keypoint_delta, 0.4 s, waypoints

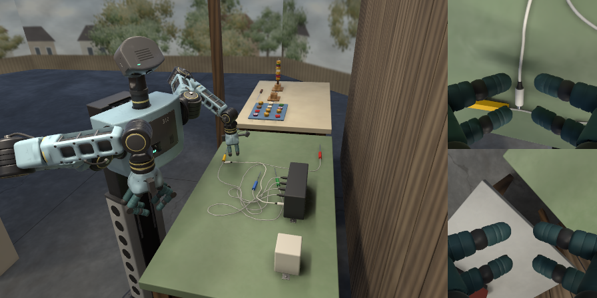R -219 538 684, 0 100 0, 85 1 52, 18, tips 19 -17 109, 19 17 109, -19 17 109, -19 -17 109. L 12 807 1455, 7 100 0, 4 0 -100, 18, tips 19 17 109, 19 -17 109, -19 -17 109, -19 17 109. Base. Camera 853, -2 47 88, 100 5 0

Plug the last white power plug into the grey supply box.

R500500500497501498504501502t500500500i500500500m500500500r500500500 L504556503499501495502501505t500500500i500499500m500500500r500500500 B500500500
